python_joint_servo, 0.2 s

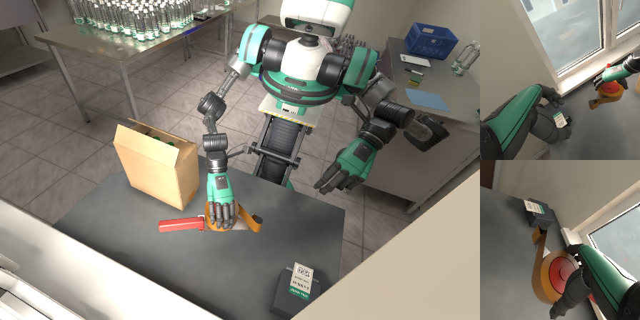R joints 52 16 -38 79 41 -70 -10, 617 -49 158, 8 -4 -100, 74 68 3, 96, tips 1 -13 120, 21 108 121, 4 106 123, -14 101 120, -30 90 108. L joints 63 60 -39 113 70 -73 39, 527 195 348, 8 -29 -95, -98 15 -12, 47, tips 15 -16 125, 24 -77 125, 7 -77 125, -10 -40 66, -21 -39 60. Torso joints 294. Base. Camera 974 112 792, -66 -23 -72, -40 91 8
right.servo_j([0.914, 0.280, -0.665, 1.371, 0.724, -1.228, -0.180])
right.gripper.move(0.096)
right.move_thumb(0.001, -0.013, 0.120)
right.move_index(0.021, 0.108, 0.121)
right.move_middle(0.004, 0.106, 0.123)
right.move_ring(-0.014, 0.101, 0.120)
right.move_little(-0.030, 0.090, 0.108)
left.servo_j([1.097, 1.049, -0.673, 1.972, 1.226, -1.266, 0.686])
left.gripper.move(0.047)
left.move_thumb(0.015, -0.016, 0.125)
left.move_index(0.024, -0.077, 0.125)
left.move_middle(0.007, -0.077, 0.125)
left.move_ring(-0.010, -0.040, 0.066)
left.move_little(-0.021, -0.039, 0.060)
torso.move(0.294)
base.move(0.000, 0.000, 0.000)

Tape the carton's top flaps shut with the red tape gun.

right.servo_j([0.952, 0.361, -0.632, 1.535, 0.746, -1.320, -0.200])
right.gripper.move(0.090)
right.move_thumb(-0.002, 0.025, 0.124)
right.move_index(0.020, 0.100, 0.124)
right.move_middle(0.004, 0.094, 0.124)
right.move_ring(-0.013, 0.089, 0.121)
right.move_little(-0.026, 0.080, 0.110)
left.servo_j([1.117, 0.904, -0.725, 1.996, 1.100, -1.288, 0.893])
left.move_index(0.023, -0.077, 0.125)
